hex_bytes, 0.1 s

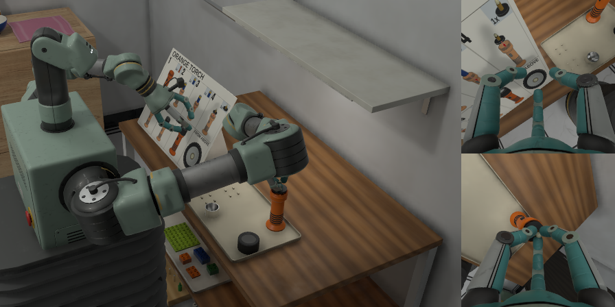R 162 921 1266, 46 87 17, 75 -28 -60, 7, tips 0 -11 147, 9 6 146, -12 6 147. L -105 884 1496, 66 75 5, 30 -21 -93, 43, tips 0 30 147, 26 -15 146, -26 -15 147. Base. Camera 1079, 2 55 83, 100 -3 0

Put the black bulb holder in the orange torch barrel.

7F27F6817800800800FFF7F380B7F780F80580680C809807800800800800800800B18800800800800800800800800800800800800
